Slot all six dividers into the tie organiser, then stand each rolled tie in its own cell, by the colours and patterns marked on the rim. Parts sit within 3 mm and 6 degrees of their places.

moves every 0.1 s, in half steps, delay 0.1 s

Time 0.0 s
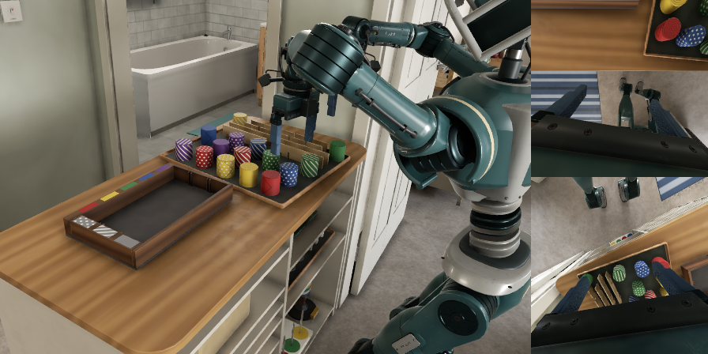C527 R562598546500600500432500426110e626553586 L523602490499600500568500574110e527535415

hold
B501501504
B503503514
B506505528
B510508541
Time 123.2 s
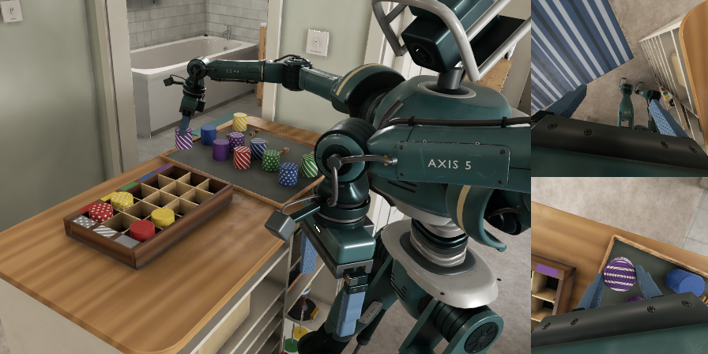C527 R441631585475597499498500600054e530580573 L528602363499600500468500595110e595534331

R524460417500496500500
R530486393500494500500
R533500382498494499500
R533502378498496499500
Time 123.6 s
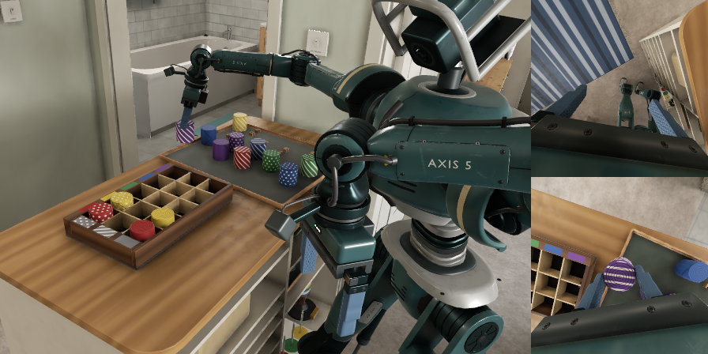C527 R447626564474597499495500600054e537577576 L528602363499600500468500595110e595534331

R534502376498496499500
R534502381498494499500
R531506388498494499500
R526512400498496499500
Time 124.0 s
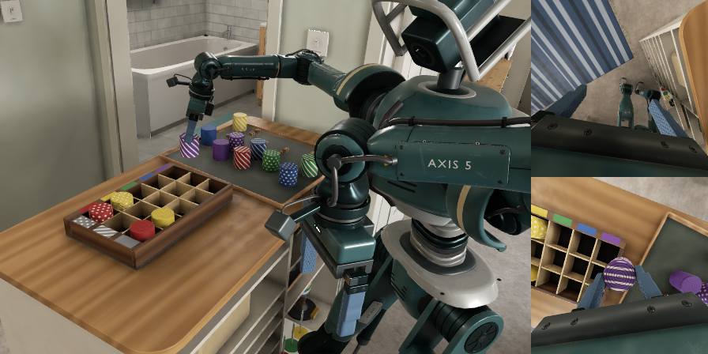C527 R454626542475597498492500600054e536577576 L528602363499600500468500595110e595534331

R517524435
R508532469
R503522492500498500500
R501508498
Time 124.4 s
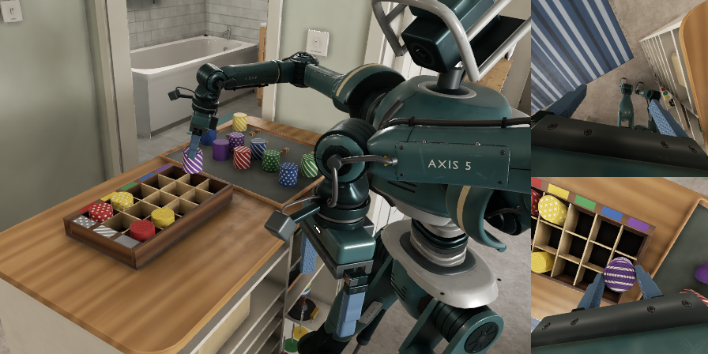C527 R458631530475597497491501600054e534579575 L528602363499600500468500595110e595534331

hold
hold
R499518502
R499538502
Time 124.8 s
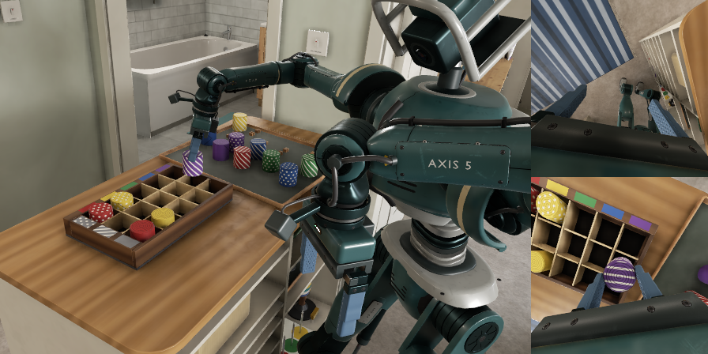C527 R458632530475597497490500599054e534579575 L528602363499600500468500595110e595534331

R500550500
R500554500
R500550500
R500542500
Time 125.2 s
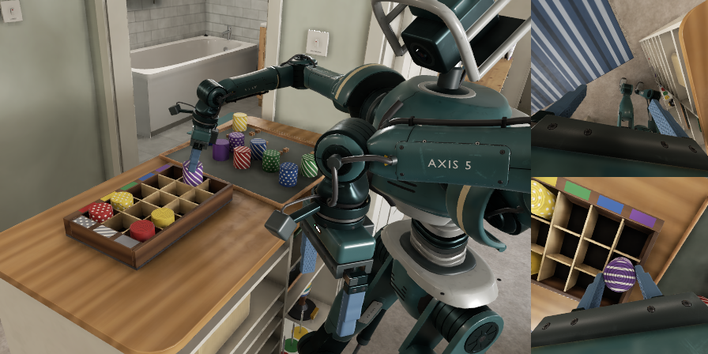C527 R457644530475597497490500599054e533580574 L528602363499600500468500595110e595534331

R500530500
R500518500
R500510500
hold
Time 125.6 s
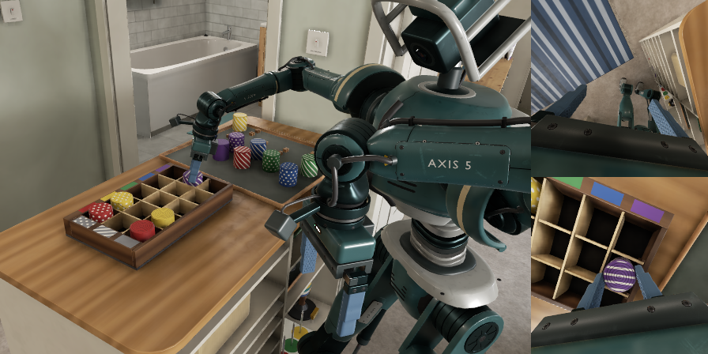C527 R457648530475597497490500599054e533581574 L528602363499600500468500595110e595534331

hold
hold
R500500500
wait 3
R500500500500500500510
R500500500500500500508
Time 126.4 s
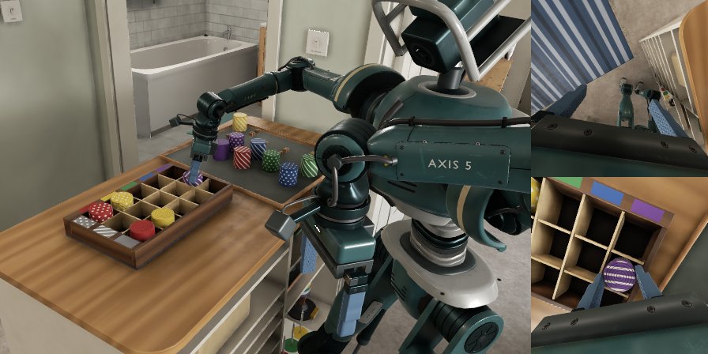C527 R457648530475597497490500599054e533581574 L528602363499600500468500595110e595534331

hold
hold
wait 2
R500482500
R500458500
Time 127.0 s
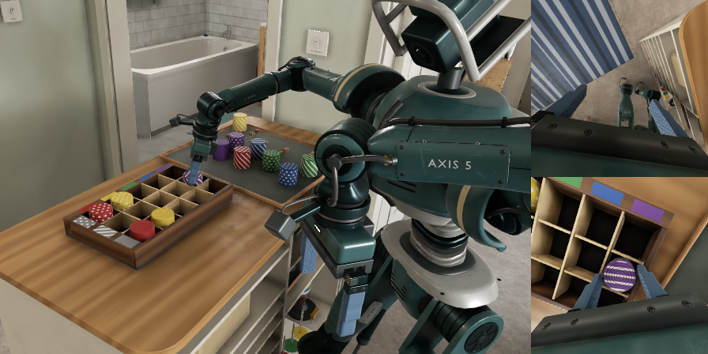C527 R457647530475597497490500599062e533581574 L528602363499600500468500595110e595534331

R501434503
R504420508500500500510
R518420524
R534430547
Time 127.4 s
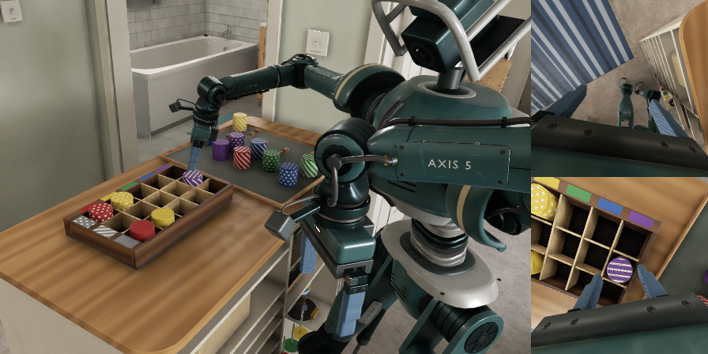C527 R458633531475597497490500599070e536578576 L528602363499600500468500595110e595534331

R549454571
R559478588
R567494598
R567498598e597464509
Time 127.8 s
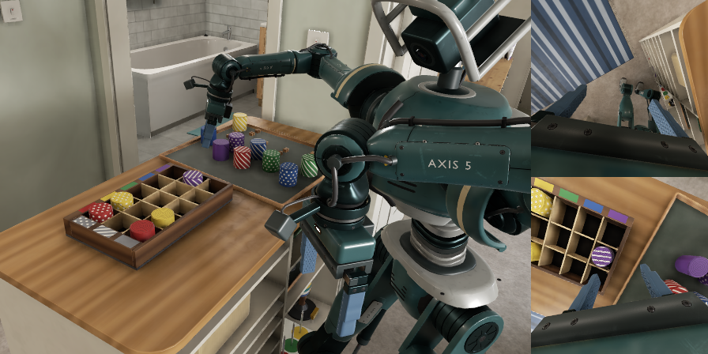C527 R471625550475597497490500599072e555568581 L528602363499600500468500595110e595534331

R567500598
R567504598
R561518589
R550534577
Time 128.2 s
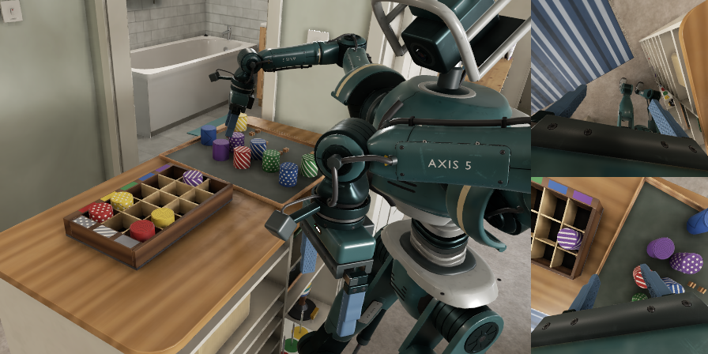C527 R485627571474597497490500599072e573562580 L528602363499600500468500595110e595534331

R533552551
R518562527e504508501
R508558510
R501544503
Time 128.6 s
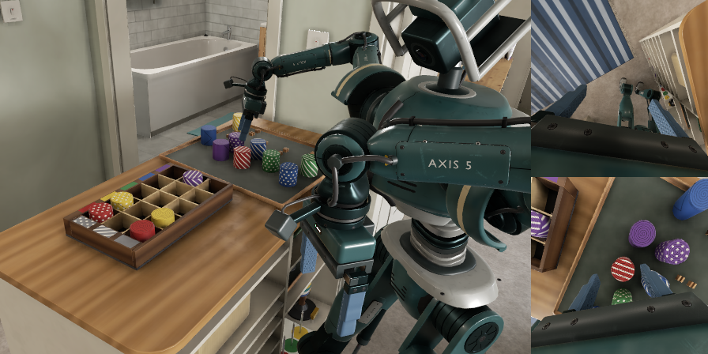C527 R490637578475597497490500599072e576563580 L528602363499600500468500595110e595535331

R500524500
hold
hold
hold
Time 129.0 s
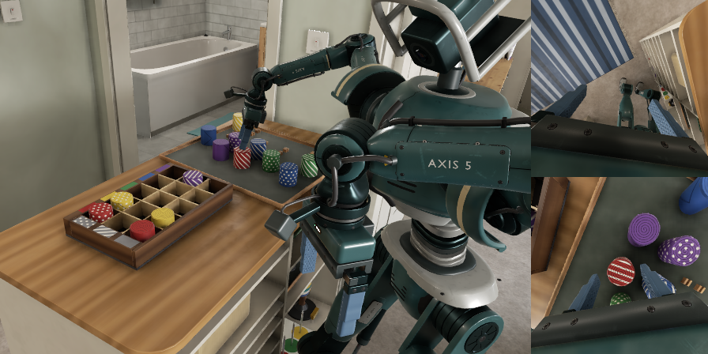C527 R490642578475597497490500600072e575563580 L528602363499600500468500595110e595534331

R500514500498500499500
R500528500
R502534501
R502528501
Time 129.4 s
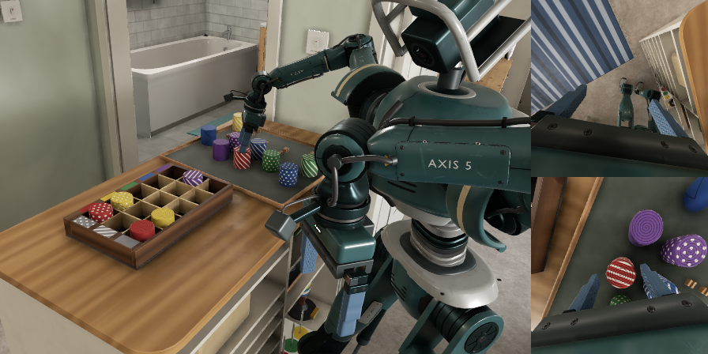C527 R490646578475597496490501599072e574564580 L528602363499600500468500595110e595534331

R500516500
R500506500
hold
R499500502500500500477
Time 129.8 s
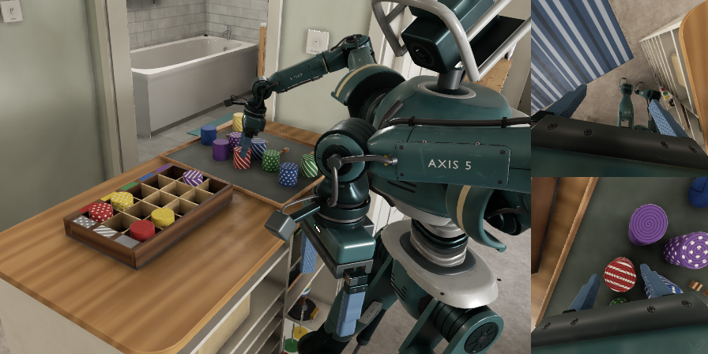C527 R490649578475597497490501599072e573564580 L528602363499600500468500595110e595534331

hold
hold
hold
hold
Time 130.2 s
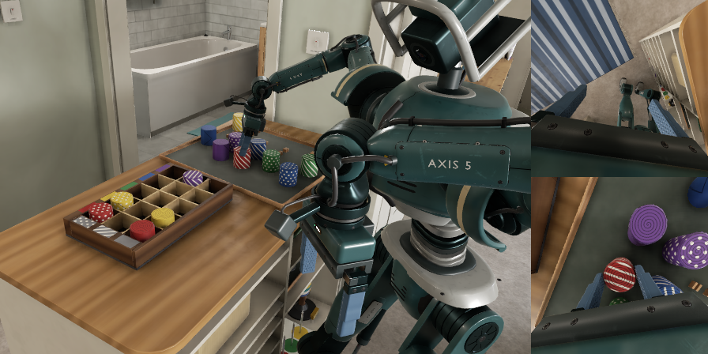C527 R490648578475597497490501599054e573564581 L528602363499600500468500595110e595534331

hold
R500498500500500500494
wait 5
R500480500
R500456500
R501432498e524496497
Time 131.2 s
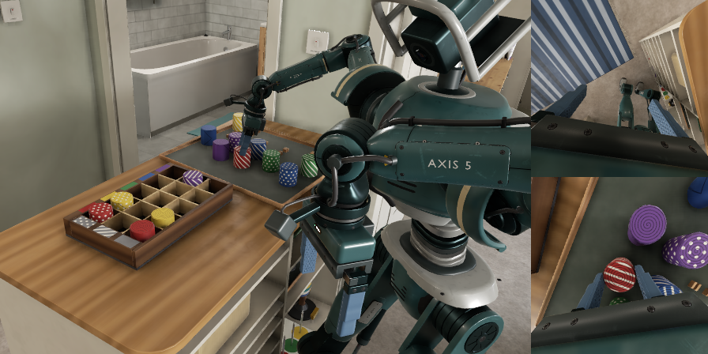C527 R489644579475597497490501599054e574563580 L528602363499600500468500595110e595534331

R499420494
R487422477
R471434454
R453464426
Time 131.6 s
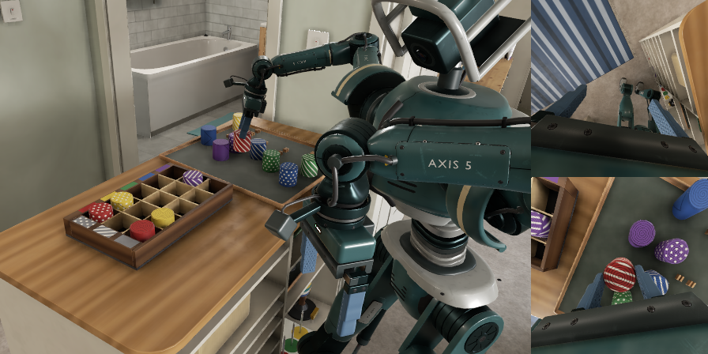C527 R487628573475597497490501599054e575562580 L528602363499600500468500595110e595534331

R439490407
R433500398e416532507
R434500394
R432500392
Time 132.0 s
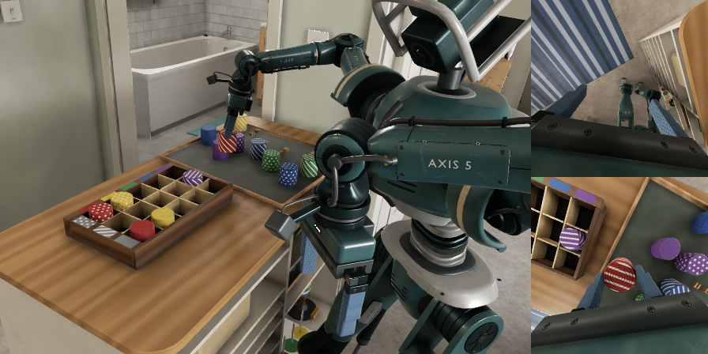C527 R474626552475597496490501599054e558568581 L528602363499600499468500595110e595534331

R434502394
R434500396
R433500395
R434500396
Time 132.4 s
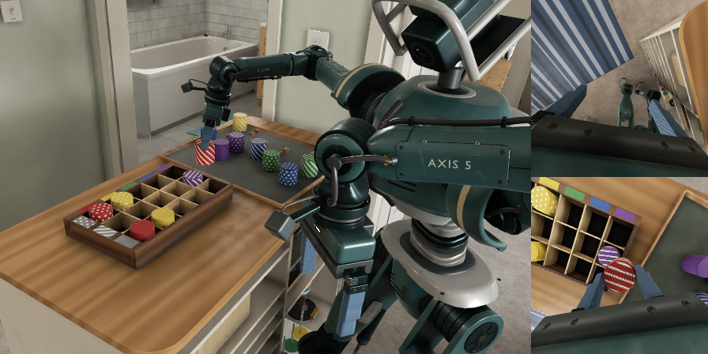C527 R460626529476597496490501599054e535578575 L528602363499600499468500595110e595534331

R436500395
R436498395
R434498394e406524421
R433500395
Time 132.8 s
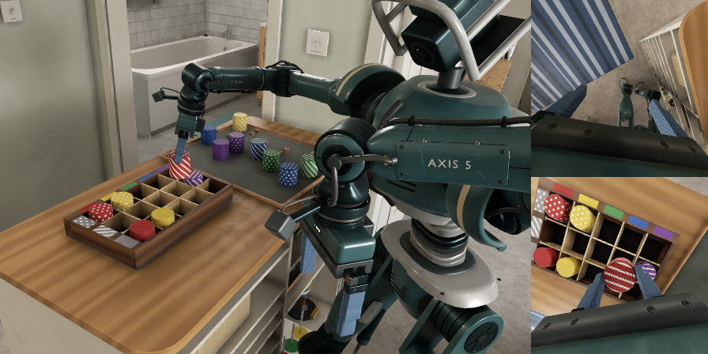C527 R446626506476597496490501599054e513586560 L528602363499600499468500595110e595534331

R433500395
R434500394
R436500395
R438504401
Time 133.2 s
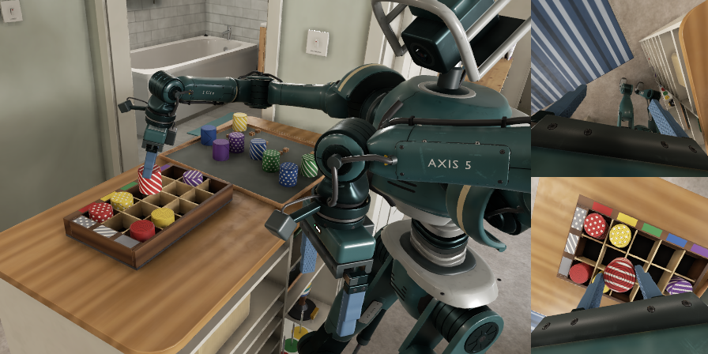C527 R434626486476597497490501599054e497588538 L528602363499600499468500595110e595534331

R445510413
R464522442
R485530476
R495524497
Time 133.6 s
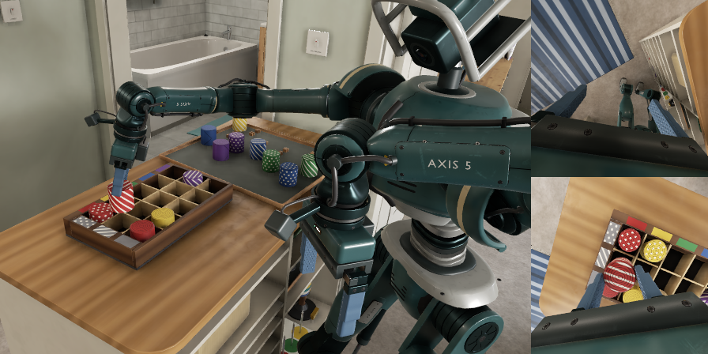C527 R424630470476597497490500599054e492589524 L528602363499600500468500595110e595534331

hold
hold
hold
R500518500
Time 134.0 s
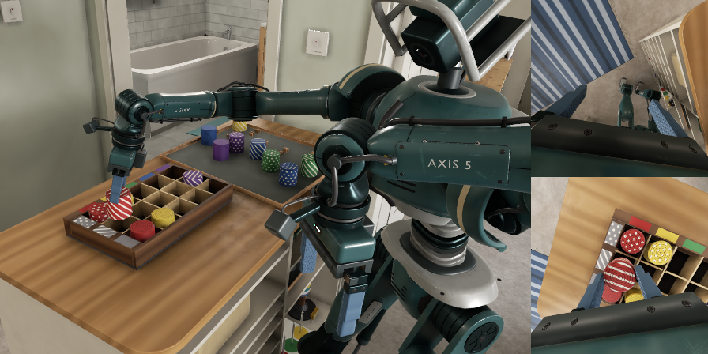C527 R424631470475597497490501599054e492589524 L528602363499600500468500595110e595534331

R500538500
R500552500
R500552500
R502550501
